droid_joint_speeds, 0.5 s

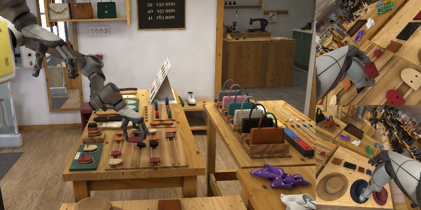R joints 59 69 -25 123 -111 99 -124, 528 -240 1337, 0 0 -100, 100 0 0, 104, tips 9 -10 133, 25 112 135, 7 113 135, -11 113 131. L joints 40 47 -72 104 15 -63 80, 628 187 954, 0 1 -100, -100 2 0, 50, tips 13 -16 134, 25 -82 135, 7 -83 136, -11 -45 64. Torso joints 932. Base. Camera 1045 -1108 1521, -22 93 -29, 97 22 -3

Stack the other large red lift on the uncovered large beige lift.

[0.01, 0.00, 0.00, -0.01, 0.00, 0.00, 0.00, 0.00, 0.000, 0.000, 0.000, 0.000, 0.000, 0.000, 0.000, 0.000, 0.000, 0.000, 0.000, 0.000, -0.04, 0.32, -0.15, 0.33, 0.03, 0.44, -0.43, 0.66, -0.002, 0.000, 0.002, 0.000, 0.000, 0.000, 0.000, 0.000, 0.000, 0.000, -0.003, -0.006, -0.003, 0.000, 0.000, 0.000]
